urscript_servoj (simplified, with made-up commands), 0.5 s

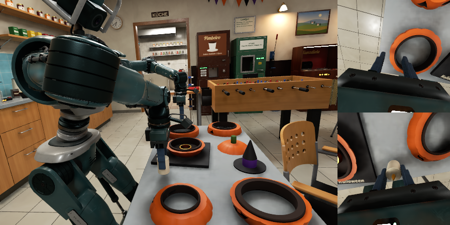R joints 90 48 -110 130 -103 74 -97, 325 -161 56, 0 2 -100, 0 -100 -2, 37. L joints 99 71 -114 119 -95 75 -131, 376 312 77, 0 0 -100, 0 -100 0, 46. Torso joints 359. Base. Camera 410 -699 350, -10 97 -24, 99 9 -6
right: servoj([1.5674, 0.8446, -1.9146, 2.2633, -1.7987, 1.2902, -1.6903])
right: rq_move(169)
left: servoj([1.7235, 1.2320, -1.9861, 2.0819, -1.6653, 1.3116, -2.2886])
left: rq_move(148)
set_torso([0.359])
set_base([0.000, 0.000, 0.0000])

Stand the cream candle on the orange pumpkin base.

right: servoj([1.6032, 0.5110, -1.7980, 2.0280, -1.6401, 1.3521, -1.6197])
right: rq_move(189)
left: servoj([1.7036, 1.2253, -1.9970, 2.0753, -1.6847, 1.2874, -2.2835])
set_torso([0.369])
